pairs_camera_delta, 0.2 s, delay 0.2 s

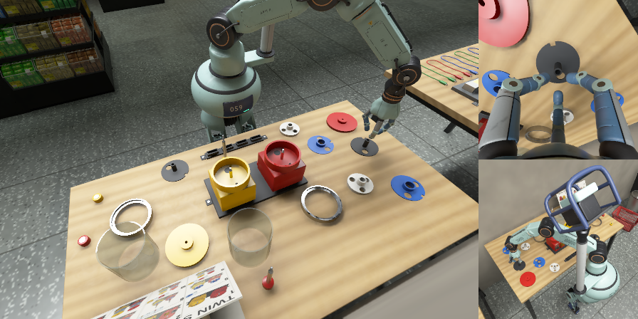R 520 -109 903, 3 65 76, 53 63 -56, 31, tips 0 -23 146, 20 12 146, -20 12 147. Base. Camera 718, -3 -65 -76

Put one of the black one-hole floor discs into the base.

position x=+1 y=+6 z=+10 rotation rx=+0.0 ry=-0.4 rz=-0.7 grip=+1 thumb thumb_x=+0 thumb_y=+0 thumb_z=+0 index index_x=+0 index_y=+0 index_z=+0 middle middle_x=+0 middle_y=+1 middle_z=+0 | base forward=+0 left=+0 turn_left=+0.0
